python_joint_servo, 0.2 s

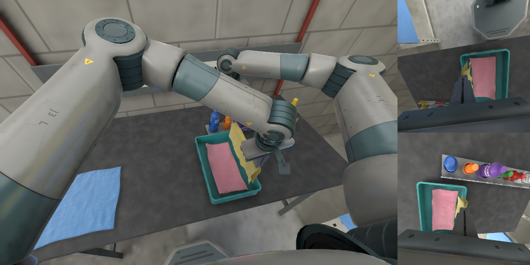R joints 90 40 -93 97 -90 101 -122, 599 -285 205, -14 -21 -97, 0 -98 21, 2. L joints 104 -20 -103 103 -95 64 125, 366 -285 205, 14 -21 -97, 0 98 -21, 2. Torso joints 760. Base. Head -12 48. Camera 133 -19 684, 65 -14 -75, -21 -98 0
right.servo_j([1.578, 0.705, -1.627, 1.695, -1.573, 1.768, -2.137])
right.gripper.move(0.002)
left.servo_j([1.820, -0.343, -1.792, 1.794, -1.653, 1.122, 2.189])
left.gripper.move(0.002)
torso.move(0.760)
base.move(0.000, 0.000, 0.000)
head.move(-0.209, 0.837)

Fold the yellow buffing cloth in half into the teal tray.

right.servo_j([1.576, 0.704, -1.628, 1.695, -1.575, 1.766, -2.138])
right.gripper.move(0.000)
left.servo_j([1.817, -0.344, -1.794, 1.793, -1.654, 1.122, 2.194])
left.gripper.move(0.000)
base.move(0.000, 0.000, -0.001)
